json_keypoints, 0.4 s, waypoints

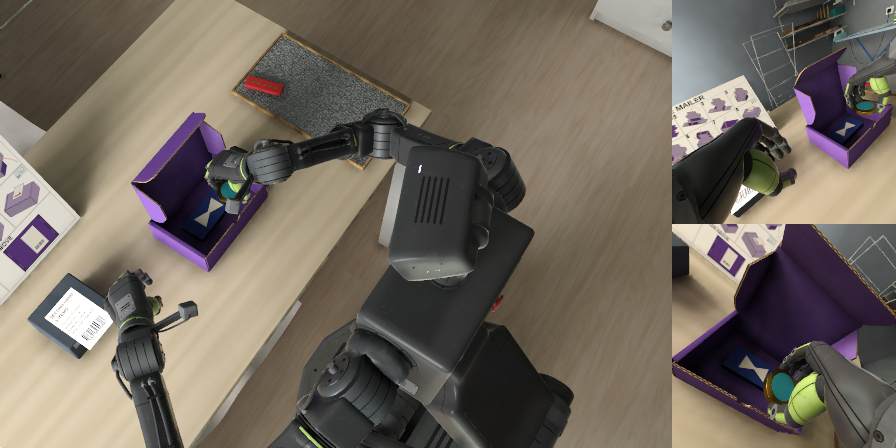R 500 -37 883, 0 0 -100, 100 1 0, 50, tips 14 14 124, 21 79 126, 4 79 125, -12 73 122, -27 74 109. L 469 240 951, 11 -40 -91, -92 31 -25, 21, tips 15 -29 124, 22 -65 125, 4 -65 125, -13 -65 122, -27 -68 109. Base. Camera -39 487 2306, 20 -37 -91, -84 -55 4
{"right": {"points": [499.9, -36.8, 1003.3, 465.0, -36.9, 883.3, 534.8, -36.4, 883.3], "thumb": [14.3, 14.3, 124.3], "index": [20.9, 78.9, 125.6], "middle": [4.0, 79.3, 125.3], "ring": [-12.4, 72.7, 121.6], "little": [-27.3, 74.5, 109.3]}, "left": {"points": [455.6, 287.8, 1060.6, 450.0, 246.3, 946.2, 488.1, 233.6, 956.5], "thumb": [15.2, -28.9, 124.1], "index": [21.5, -65.4, 125.2], "middle": [4.3, -65.2, 124.9], "ring": [-12.8, -65.4, 122.0], "little": [-27.3, -67.7, 109.4]}, "base": [0.0, 0.0, 0.000]}

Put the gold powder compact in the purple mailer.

{"right": {"points": [536.9, 43.4, 998.3, 509.9, 43.6, 878.1, 564.9, 44.1, 878.4], "thumb": [15.0, 32.0, 121.4], "index": [20.3, 67.9, 124.3], "middle": [3.9, 73.2, 124.0], "little": [-27.3, 74.3, 109.3]}, "left": {"points": [455.7, 288.1, 1060.5, 450.1, 246.7, 946.1, 488.3, 233.9, 956.4], "thumb": [15.3, -28.9, 124.1], "index": [21.0, -64.7, 125.4], "middle": [4.3, -65.1, 124.8], "ring": [-12.8, -65.3, 122.0], "little": [-27.4, -67.1, 109.4]}}
